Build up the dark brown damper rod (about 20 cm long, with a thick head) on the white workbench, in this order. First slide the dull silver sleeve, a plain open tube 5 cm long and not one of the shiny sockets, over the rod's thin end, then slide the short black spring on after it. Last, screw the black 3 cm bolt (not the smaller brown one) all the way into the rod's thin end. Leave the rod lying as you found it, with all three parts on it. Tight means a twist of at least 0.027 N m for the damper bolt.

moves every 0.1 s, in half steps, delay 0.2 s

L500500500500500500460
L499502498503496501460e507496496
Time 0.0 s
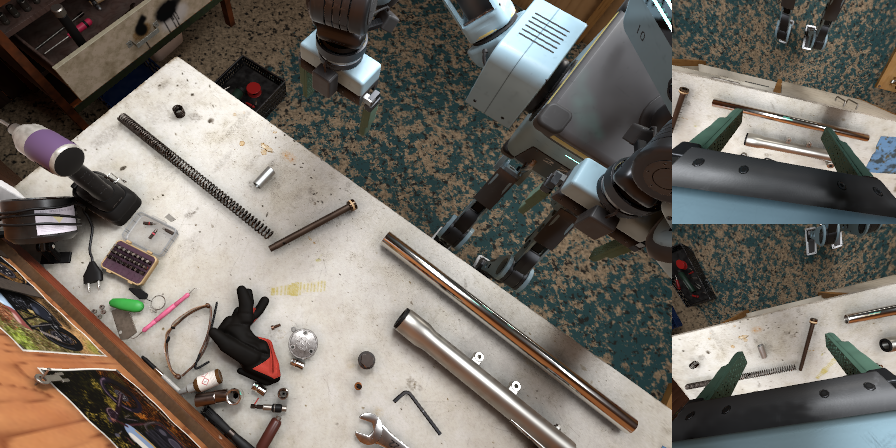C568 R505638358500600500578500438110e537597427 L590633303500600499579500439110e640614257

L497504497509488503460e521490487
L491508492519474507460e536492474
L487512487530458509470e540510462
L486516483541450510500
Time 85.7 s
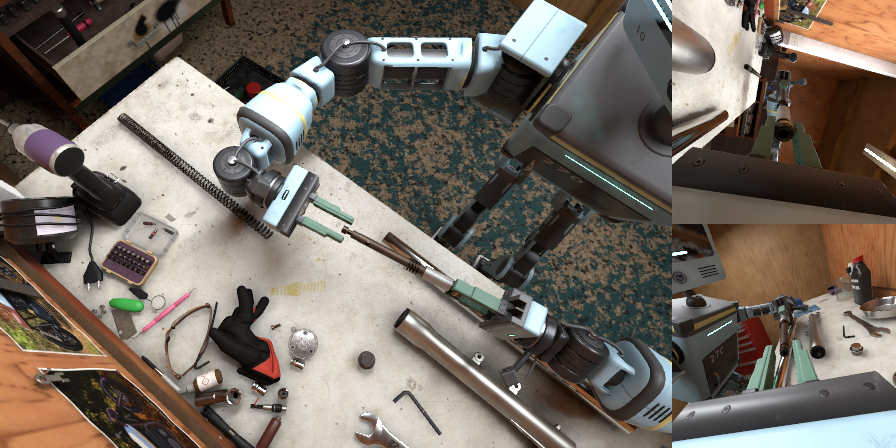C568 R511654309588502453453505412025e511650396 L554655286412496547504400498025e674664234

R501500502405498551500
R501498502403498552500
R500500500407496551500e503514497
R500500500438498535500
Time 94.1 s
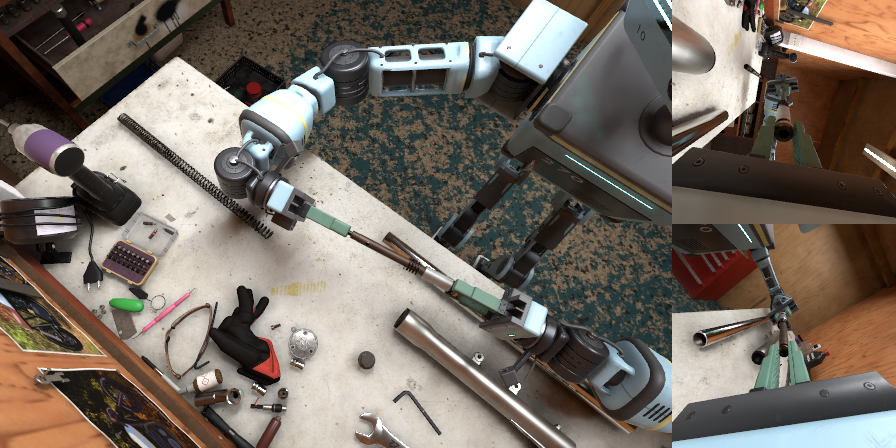C568 R512654309588502453486406468013e511656395 L554655286412496547504400498025e674664234

R501500502534502483500
R500500500571502460500
R500500500591502450500e498482501
R502500499595502449500
R502498499595502449500
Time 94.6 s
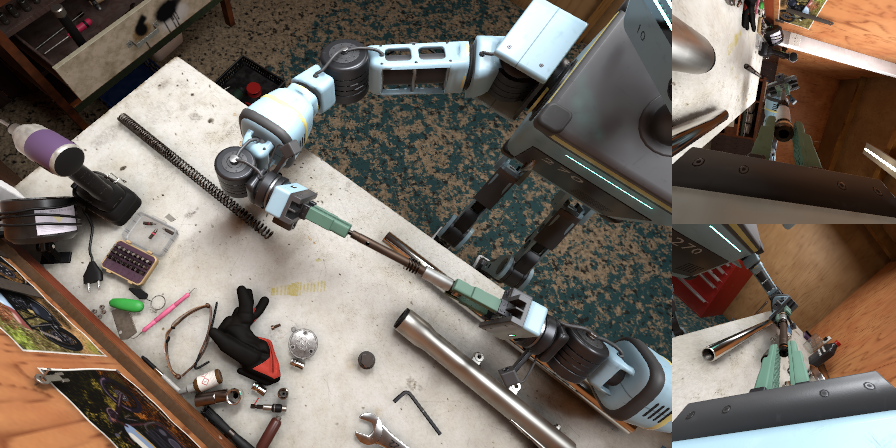C568 R512654309588503453473422444013e511655395 L554655286412496547504400498025e674664234

R500500500595502449500
R500500500595502449500e497478499
R500500500597502448500
R502498499597502448500
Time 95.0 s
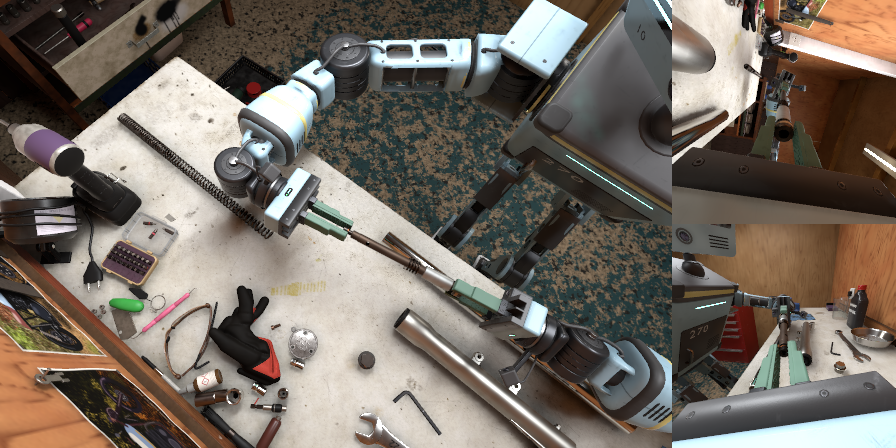C568 R512654309588503453453492412013e511652395 L554655286412496547504400498025e674664234

R502500499595502449500
R500500500595502449500
R500500500597502448500e503480501
R503500501597502448500
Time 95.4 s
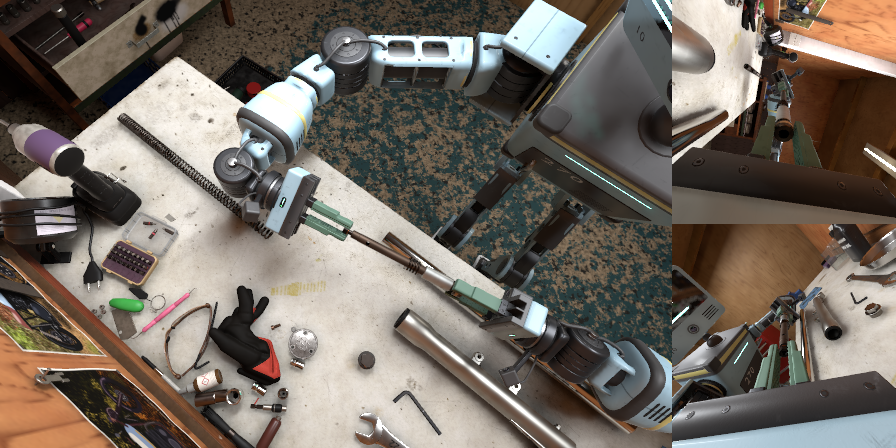C568 R512654309588503453464568437013e511648395 L554655286412496548504400498025e674664234

R503500501595502449500
R500500500595502449500e501480497
R500498500597502448500
R502498499597502448500
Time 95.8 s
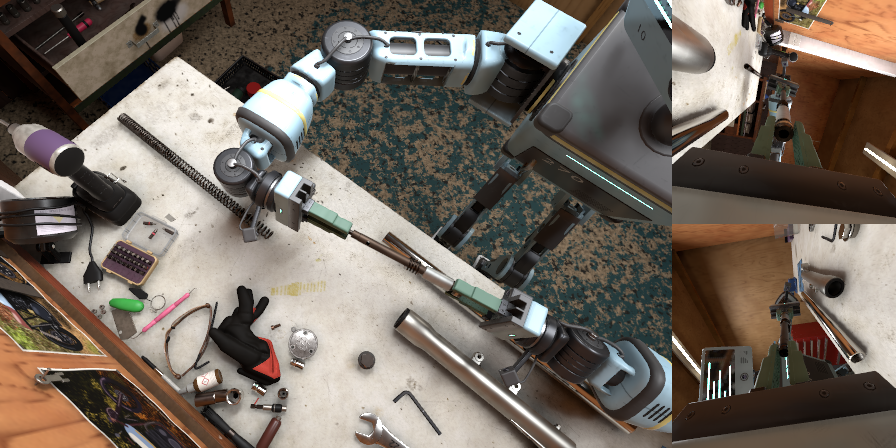C568 R512654309588503453498600503013e511645395 L554655286412496548504400498025e674664234

R502500499597504448500
R500500500595504449500e499484496
R500500500594502447500
R502500499596502446500
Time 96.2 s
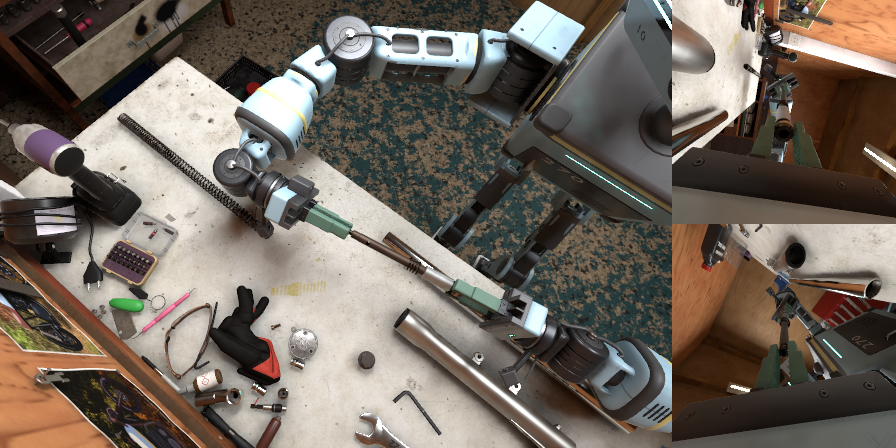C568 R512654309588503453534566567013e511641395 L554655286412495547504400498025e674664234

R502500499597502448500e502478493 Le500502500
R502500499597502448500
R502498499595502449500
R500500500595502449500e504480492
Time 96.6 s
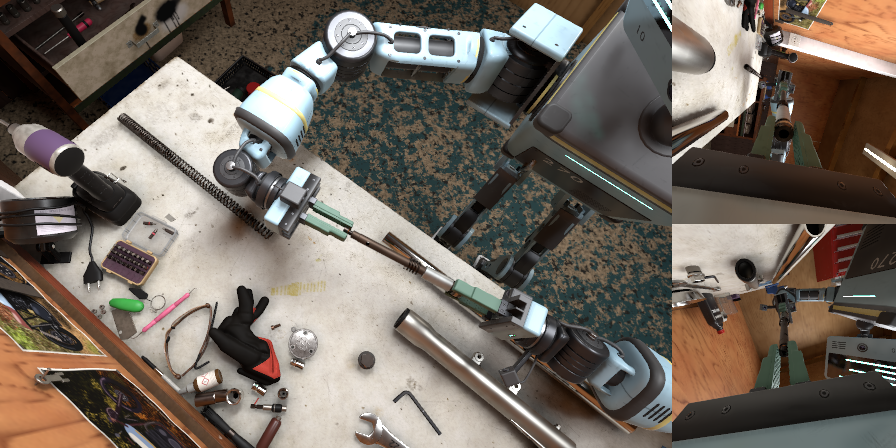C568 R512654309588502453547488587013e511637394 L554655286412495547504400498025e674664234

R500500500597502448500
R500500500596502446500
R502500499593502449500e502482487
R500498500562502465500
